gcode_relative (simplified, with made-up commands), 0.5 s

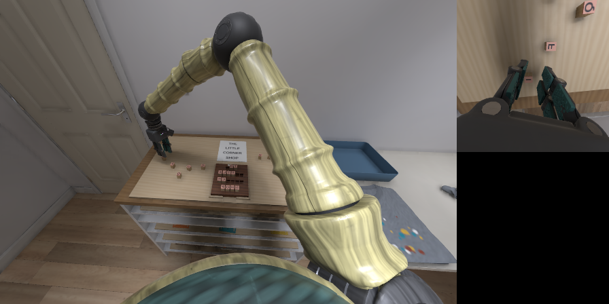R 826 54 89, -1 0 -100, -66 75 1, 30. Head -22 41. Camera 129 -32 620, 70 -28 -66, -37 -93 0

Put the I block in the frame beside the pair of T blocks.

G91 G1 X28.4 Y26.7 Z-23.3 A0.2 B0.0 C16.4 S30.0
